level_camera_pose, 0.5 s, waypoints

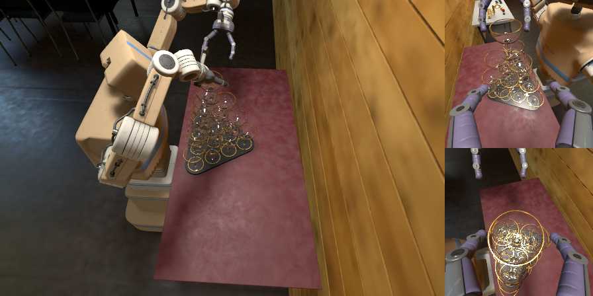R -41 577 687, 26 74 62, 92 0 -39, 111, tips 0 -65 146, 0 63 147. L -20 591 878, -23 62 -75, -95 0 30, 109, tips 0 63 146, 0 -62 147. Base. Camera 1009, 0 84 55, 100 0 0
R490644422526574562592500461111t500500500i500500500 L495648470477562425405500530109t500500500i500500500 B500500500

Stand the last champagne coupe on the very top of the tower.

R487640414526574562592500461112i500501500
